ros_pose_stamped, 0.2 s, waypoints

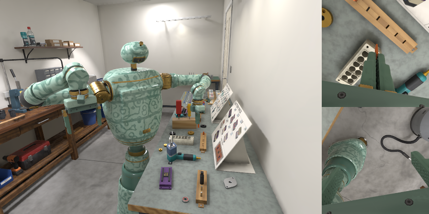R 329 -413 325, 0 0 -100, 0 -100 0, 110. L 330 279 150, 1 0 -100, 91 -42 1, 2. Base. Camera 1080 -610 613, -75 59 -29, 63 78 -4
right_pose: {position: {x: 0.3287, y: -0.4129, z: 0.3252}, orientation: {x: -1.000, y: 0.000, z: 0.001, w: 0.001}}
right_gripper: {position: 0.1100}
left_pose: {position: {x: 0.3297, y: 0.2789, z: 0.1502}, orientation: {x: 0.842, y: 0.539, z: 0.002, w: 0.004}}
left_gripper: {position: 0.0020}
base: {forward: 0.0000, left: 0.0000, turn_left: 0.000}

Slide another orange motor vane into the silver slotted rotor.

right_pose: {position: {x: 0.3285, y: -0.4129, z: 0.3252}, orientation: {x: -1.000, y: 0.000, z: 0.001, w: 0.002}}
left_pose: {position: {x: 0.3355, y: 0.2401, z: 0.1598}, orientation: {x: 0.797, y: 0.604, z: -0.001, w: 0.007}}
left_gripper: {position: 0.0000}
base: {forward: 0.0001, left: 0.0000, turn_left: 0.000}
